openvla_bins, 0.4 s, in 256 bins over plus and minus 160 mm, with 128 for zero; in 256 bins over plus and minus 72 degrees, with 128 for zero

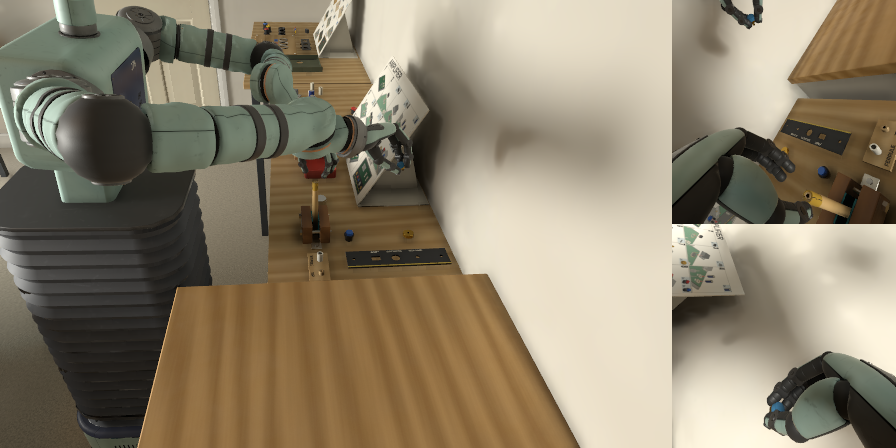R 111 -102 807, 54 64 54, 64 -73 23, 4, tips 13 31 104, 21 47 105, 5 48 105. L -45 -117 1006, -3 80 59, -96 -18 20, 31, tips 13 -17 104, 20 -61 106, 5 -61 105. Base. Camera 673, 3 -81 -59

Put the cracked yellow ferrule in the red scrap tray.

128 127 129 128 128 128 0 128 128 128 128 128 128 128 128 128 128 127 129 128 128 128 100 128 128 128 128 128 128 128 128 128 128 128 128
